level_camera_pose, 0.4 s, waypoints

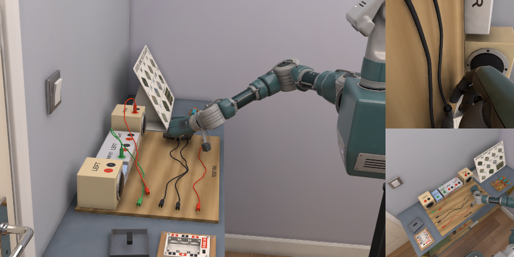R -9 760 1731, -6 68 73, -100 0 -8, 11, tips 17 28 106, 17 65 108, 6 44 74, -10 40 66, -22 39 60. Base. Camera 776, 2 38 92, 100 -6 0
R498690683494568573400500492011t500500500i500500500m500500500r500500500l500500500 B500500500

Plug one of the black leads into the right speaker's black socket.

R496691683494568573400500492001t501506498i501494498m500500496r500500496l501500496
